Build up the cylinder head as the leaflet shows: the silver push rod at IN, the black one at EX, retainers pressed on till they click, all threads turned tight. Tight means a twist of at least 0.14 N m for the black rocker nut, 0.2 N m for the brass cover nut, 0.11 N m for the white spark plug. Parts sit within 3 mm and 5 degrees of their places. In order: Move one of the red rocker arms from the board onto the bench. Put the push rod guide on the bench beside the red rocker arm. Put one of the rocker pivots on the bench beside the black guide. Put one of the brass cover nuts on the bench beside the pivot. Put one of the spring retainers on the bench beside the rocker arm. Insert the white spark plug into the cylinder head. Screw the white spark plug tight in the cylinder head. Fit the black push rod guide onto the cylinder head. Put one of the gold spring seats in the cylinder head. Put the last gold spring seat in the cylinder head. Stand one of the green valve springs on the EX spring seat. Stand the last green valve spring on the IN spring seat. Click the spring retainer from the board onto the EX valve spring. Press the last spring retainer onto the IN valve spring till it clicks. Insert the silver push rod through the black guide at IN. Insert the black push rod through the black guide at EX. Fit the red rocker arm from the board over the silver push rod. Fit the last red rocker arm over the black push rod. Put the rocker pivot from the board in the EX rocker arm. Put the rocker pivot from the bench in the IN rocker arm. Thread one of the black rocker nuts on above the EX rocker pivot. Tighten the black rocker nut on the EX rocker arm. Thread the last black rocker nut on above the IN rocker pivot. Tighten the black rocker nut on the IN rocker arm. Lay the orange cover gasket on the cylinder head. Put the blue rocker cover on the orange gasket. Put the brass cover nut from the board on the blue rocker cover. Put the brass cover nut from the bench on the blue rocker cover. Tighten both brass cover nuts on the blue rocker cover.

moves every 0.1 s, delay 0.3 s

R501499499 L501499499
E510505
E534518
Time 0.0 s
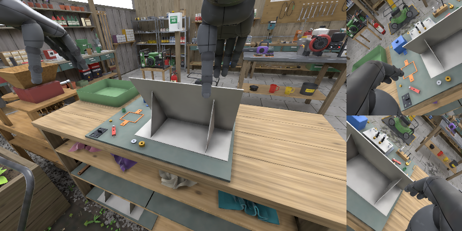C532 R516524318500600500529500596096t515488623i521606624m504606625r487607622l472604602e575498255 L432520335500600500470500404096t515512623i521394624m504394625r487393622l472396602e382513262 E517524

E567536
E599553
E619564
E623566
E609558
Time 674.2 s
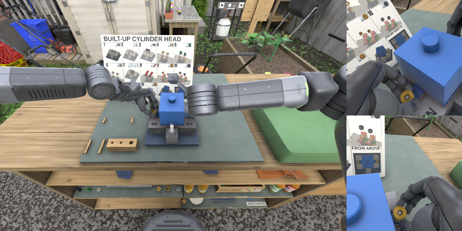C547 R517601345474594522564500577012t507537622i524565625m506562624r490541557l478542551e590547311 L477601346530595486458500409012t527465623i525436626m504440621r490458557l478459551e388537296 E500545

R496498503t501499500i500503500m500504500 Lt482473486m503501501
R497494503499499500500t502499500i500502500
R498484502i500499500
R501475501499498500500t503501499i500497500
R509471497499495498500t503497500i500498500m501500500r500500502l501500501 Lm503500502
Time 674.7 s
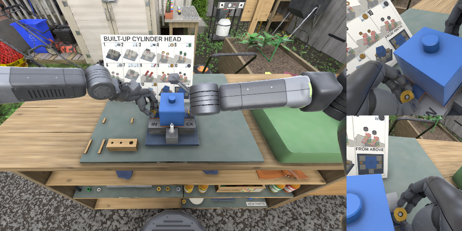C547 R517600346473594521560499580018t504533622i524568625m505564624r491540558l478541552e591547310 L478601346529595486458500409012t526465623i525436626m504440621r490457556l478459551e389537296 E500545

R520470494499491496500t505495502m501501501r499500503l501499504e527475479 Le491496490
R534473490498486495500t506495502i500501500r499499504l500499503e542477466
R545477486498481493500t505496502r499500502
R551479483498479492500t503498501m500501500r500501504l500500502
R553480483498478491500t502499501
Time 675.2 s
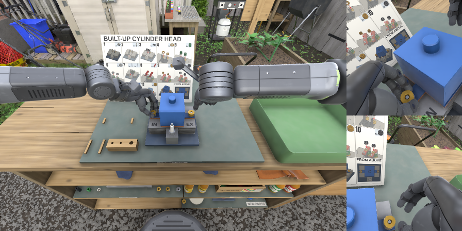C548 R523585344475595517552498585022t510529623i524566625m506566625r490540560l479540555e602538302 L478601346529595486458499409013t525466623i525436626m504440621r490457556l478459551e389537296 E500545

R553480483498477491500r500501503
R553480483497477491500t501500500r500500502l500500502
R554479483497477491500
R552480483498477491500
R548482484498479492500
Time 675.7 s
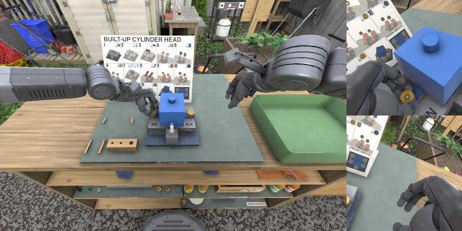C547 R551574334485599506515496599026t515527624i524567625m506567625r490541565l478540557e627541274 L477601346529595486458499409013t523466623i525436626m504440622r490457556l478459551e389537296 E500545

R542484487498482492500l501499501
R530489492499487494500
R517494496499492497500
R507497499
R502499501500499499500
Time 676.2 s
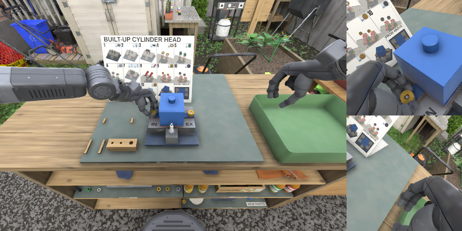C547 R575565325497600500481499598026t515527624i524567625m506567625r490540566l478539559e634546256 L477601346529595486458499409014t522466623i525436626m504439622r490457556l478459551e388537297 E500545

hold
hold
L501500503500501498500t490476490i497517494m502501501
R499500502 L501500503500500497500t494491497i499507498m501501500
L500500503500498497500t500501500i500499500m500500501
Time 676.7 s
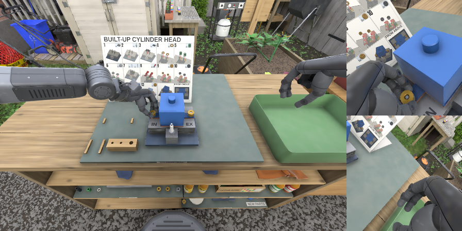C547 R580564324501600500474500597026t515527624i524567625m506567625r490540566l479539560e635547253 L477601346529595486458499409014t522467623i525436626m504439622r490457556l478459551e389537297 E500545

L500500502500496498500t500501500i499498500m500499501
L500500501499490499500t499501500i499498500m500497501
L501500500499482499500t499501500i500497500m500496501
L501501499500470499500t499502500i500497500m500496501e495506497
L501501499500461499500m500496501
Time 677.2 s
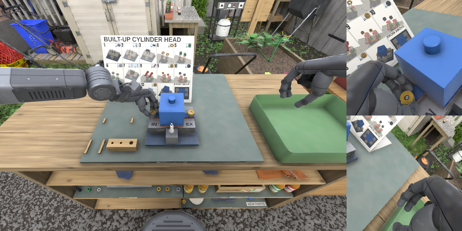C547 R580564324501600500474500597026t515527624i524567625m506567625r490540566l479539560e635547253 L478601346531594487463500407017t523469624i525434626m504440622r490457556l478459551e389537296 E500545

L500501500500456499500
L501501500500455500500e528491520
Re503503482 L501502500501455500500m501501499
L501501501501460500500t493499500i499506499m503495502r500502510l501502509
L501500502500476500500t493497500i499508499
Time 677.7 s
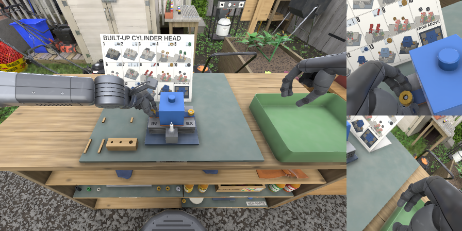C548 R580563323501600500474500597026t515527624i524567625m506567625r490540566l479539560e635547254 L478600345533594507524499403024t522471624i525431626m503433623r490457556l478459551e396538303 E500545

hold
L498502502500500500500i499500500l500500502
L498502501500504500500t500493498i499504498m500503499l500500499
L499502502500514500500t501484495i498508497m500508498r500500497l500500497
L498502503499525500500t502476491i498514496m499512497
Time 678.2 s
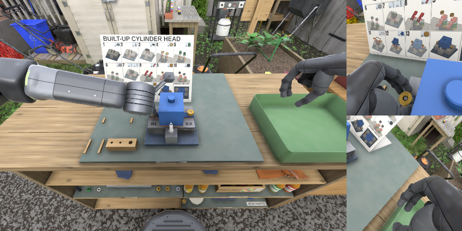C547 R580563323501600500474500597026t515527624i524567625m506567625r490540566l479539560e634547253 L478600346527594522563500423022t516470624i525436626m506429625r490459565l479461559e406538309 E500545

L497501503499535500500t502473488i498516495m499511496r500500497l501500497e464495475
L497501504500541500500t502472488r500500497
L498502504500543500500t499471488i497518494m500509497l501499498
L498501504500543499500i496516494r500500497l500500498e473493474
L498501504500539499500t494472488m501507499l500500498e482490480
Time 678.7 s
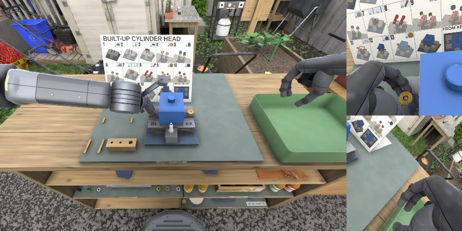C547 R580563323501600500474500597026t515527624i524567625m506567625r490540566l479539560e634547253 L478601346532594511535499406017t519467623i524437625m505435623r490460563l479461557e396539304 E500545

L499500504500534499500t490473488i497518494m502505500r500499497l500500498e488488485
L500500503500525499500e492489489
L500499503t485473487i497519493m502503500r500499498l500499498
L500499502
Lt483473487r500499499l500499499
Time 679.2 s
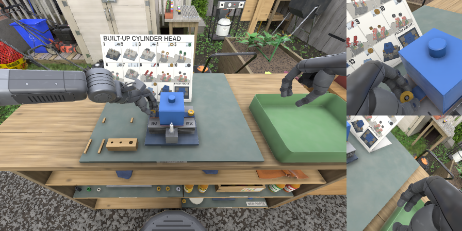C548 R580563323501600500474500597026t515527624i524567625m506567625r490540566l479539560e635547253 L477601346531594488463500407012t528465623i524436626m504439621r490459558l479460553e388537296 E500545

hold
Lt492486495i499510497m501502500
Lt501500500i501500500m500501500r500501500
L499500502499500499500t500501500i500499500m500499500
L499500502499498499500t500501500i499498500m500498500
L499500501499493499500t499502500i499498500m500497500
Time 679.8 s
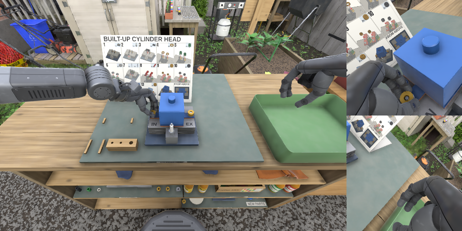C547 R580563323501600500474500597026t515527624i524567625m506567625r490540566l479539560e635547253 L478601346530594486458500409013t527466624i525436626m504439622r490458557l478459551e388537296 E500545

L500500501499486499500t499503500i500498500m500496501
L500501500499476500500i500498500e492503494
L500501500500465500500m500497501
L499502500500457500500m501498500
L500502500500455500500
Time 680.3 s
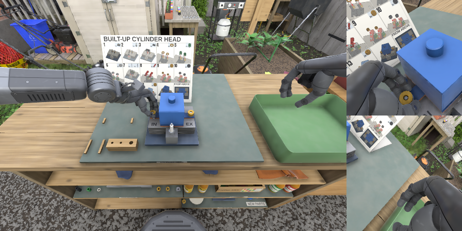C547 R580563323501600500474500597026t515527624i524567625m506567625r490540566l479539560e635547253 L478601346533594492478499403020t527469624i524432626m503435622r490459557l478459551e388537297 E500545

L501502501501456500500m500501499
L501502501501456500500m500502499e541490524
L500501501500467500500t488498501i500507500m502495503r500501509l501502508
hold
L499502502500497501500t491497500i500507499
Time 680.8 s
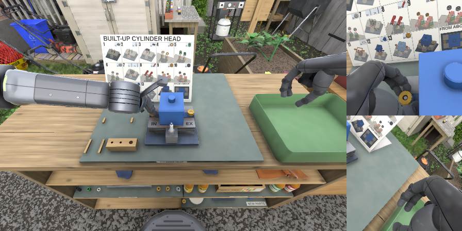C547 R580563324501600500474500597026t515527624i524567625m506567625r490540566l479539560e634547253 L479601346531594515546500411022t527470624i524432626m504433622r490459557l478459551e398539305 E500545

L498503501500502500500t497499500i499504499
L498502501499508500500t501487496i498508497m500506498r500500499l500500499
L498502502499519500500t502475490i498514495m500512496r500500497l500500498
L498502503500530500500t503468485i497519493m500515495l500500497
L496502504500539500500t502470486m500510496r500500497e461497472
